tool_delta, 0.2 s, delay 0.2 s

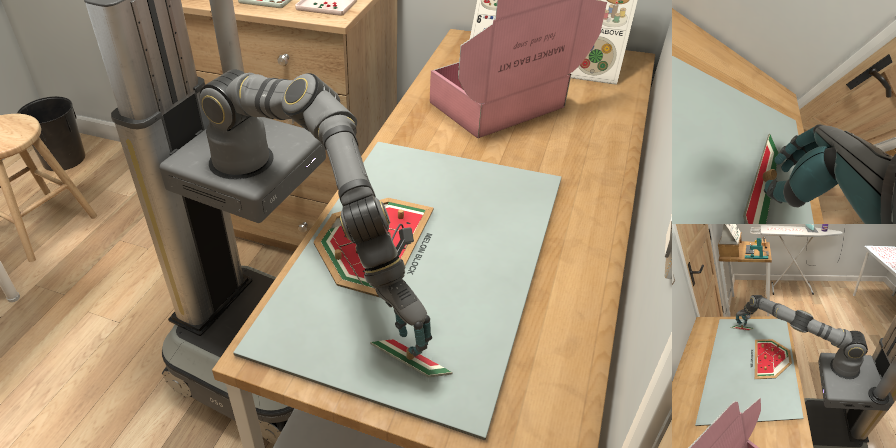R 77 831 683, -1 100 0, 55 1 -84, 22, tips 12 22 104, 18 56 105, 3 56 106. Base. Camera 884, -4 65 76, 100 5 0

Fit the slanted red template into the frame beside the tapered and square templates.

R498506501499500500499t500500500i500500500m500500500 B500500500
